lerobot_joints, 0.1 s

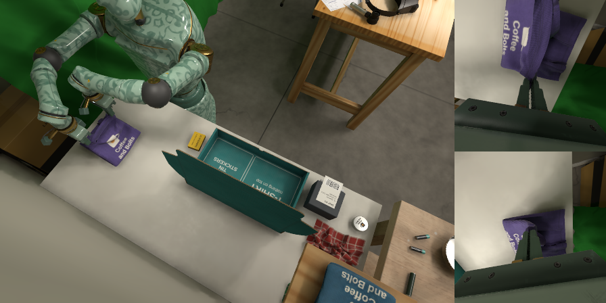R joints 113 5 -83 63 134 -120 -81, 615 -7 915, 0 4 -100, -1 -100 -4, 2. L joints 133 9 -103 99 144 -98 115, 462 -8 916, -1 6 -100, 0 -100 -6, 6. Torso joints 166. Base. Camera 752 681 1864, -36 -17 -92, -47 88 2
{"right_j1.pos": 113.3, "right_j2.pos": 5.3, "right_j3.pos": -83.4, "right_j4.pos": 62.5, "right_j5.pos": 134.1, "right_j6.pos": -119.5, "right_j7.pos": -81.1, "right_grip.pos": 2, "left_j1.pos": 132.9, "left_j2.pos": 8.6, "left_j3.pos": -102.8, "left_j4.pos": 99.1, "left_j5.pos": 144.0, "left_j6.pos": -98.1, "left_j7.pos": 115.1, "left_grip.pos": 5, "t1.pos": 165.7, "forward.pos": 0.0, "left.pos": 0.0, "turn_left.pos": 0.0}

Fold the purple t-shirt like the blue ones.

{"right_j1.pos": 111.9, "right_j2.pos": 8.3, "right_j3.pos": -82.5, "right_j4.pos": 65.8, "right_j5.pos": 132.8, "right_j6.pos": -117.9, "right_j7.pos": -81.7, "right_grip.pos": 0, "left_j1.pos": 132.6, "left_j2.pos": 6.0, "left_j3.pos": -103.4, "left_j4.pos": 97.0, "left_j5.pos": 144.4, "left_j6.pos": -98.5, "left_j7.pos": 115.5, "left_grip.pos": 6, "t1.pos": 165.6, "forward.pos": -0.1, "left.pos": 0.1, "turn_left.pos": 0.0}
